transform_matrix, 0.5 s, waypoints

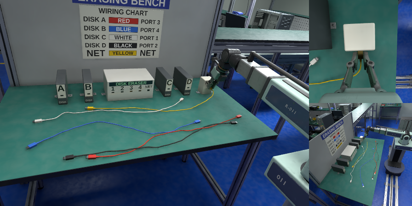R 27 -700 868, 0 -41 -91, -100 0 0, 14. Base. Camera 737 226 1364, -33 -80 -50, -94 32 10
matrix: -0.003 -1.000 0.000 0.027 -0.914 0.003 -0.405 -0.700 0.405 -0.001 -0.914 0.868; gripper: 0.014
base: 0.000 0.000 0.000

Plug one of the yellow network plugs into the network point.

matrix: -0.002 -1.000 -0.005 0.028 -0.918 0.004 -0.397 -0.701 0.397 0.003 -0.918 0.868; gripper: 0.030
